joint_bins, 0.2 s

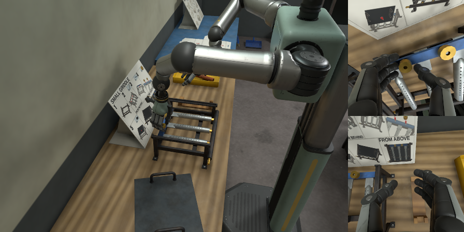R joints 99 58 -124 131 -47 -48 -123, 515 -249 193, 61 0 -79, 2 -100 1, 37, tips 0 -28 145, 23 26 147, 0 27 147, -23 26 147. L joints 96 5 -127 77 -56 14 -131, 566 45 111, -1 1 -100, -42 -91 0, 34, tips 0 26 145, 23 -24 146, 0 -25 147, -23 -24 146. Torso joints 816. Base. Camera 286 985 933, 18 -76 -62, -97 -23 -1

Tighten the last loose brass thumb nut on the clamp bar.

128 128 128 128 128 128 128 74 128 128 128 128 128 128 128 128 128 128 128 128 118 134 147 126 113 115 203 67 128 128 128 128 128 128 128 128 128 128 127 128 128 128 128 128
